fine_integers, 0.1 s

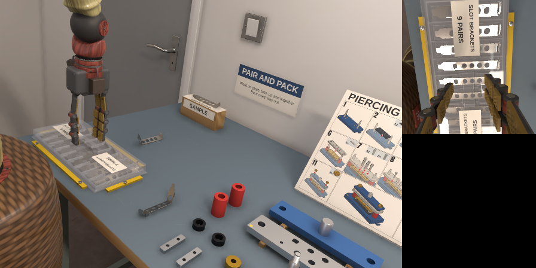R 361 131 62, 0 -1 -100, 100 1 0, 54. Base. Camera -69 -593 485, 70 57 -42, 68 -72 16
36128,13133,6152,22077,22302,-143,5448,0,0,0

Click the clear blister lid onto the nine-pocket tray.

36220,13359,9908,22077,22314,-146,6977,8,8,1
